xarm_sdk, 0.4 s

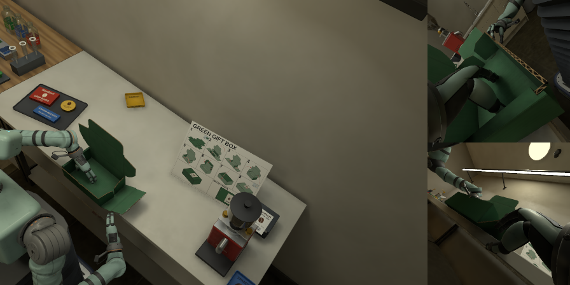R 309 -192 857, 61 68 -40, 26 30 92, 35, tips 12 16 105, 17 63 105, 3 63 105. L 386 45 873, 1 -4 -100, -1 100 -4, 81, tips 12 11 103, 18 -89 104, 4 -89 105. Base. Camera -137 -731 2316, 59 24 -77, 57 -80 19
right.set_servo_cartesian([309.3, -191.6, 857.2, 113.3, 0.3, 138.3])
right.set_gripper_position(369)
right.move_thumb(12.4, 15.6, 104.6)
right.move_index(17.4, 63.2, 105.0)
right.move_middle(3.3, 63.3, 105.3)
left.set_servo_cartesian([386.2, 45.5, 872.6, -177.8, 0.3, -179.2])
left.set_gripper_position(850)
left.move_thumb(12.2, 10.8, 103.1)
left.move_index(17.7, -88.8, 104.3)
left.move_middle(3.5, -89.5, 105.3)
base.move(0.0, 0.0, 0.0)

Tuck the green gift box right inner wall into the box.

right.set_servo_cartesian([328.3, -174.3, 887.4, 119.2, 0.1, 143.4])
right.set_gripper_position(371)
right.move_thumb(12.5, 15.5, 104.6)
right.move_middle(3.3, 63.1, 105.9)
left.set_servo_cartesian([387.2, 46.4, 862.0, -179.1, -0.2, -179.0])
left.move_thumb(13.7, 8.0, 104.0)
left.move_index(17.7, -89.0, 104.2)
left.move_middle(1.5, -92.5, 106.3)
base.move(-0.1, 0.2, 0.0)
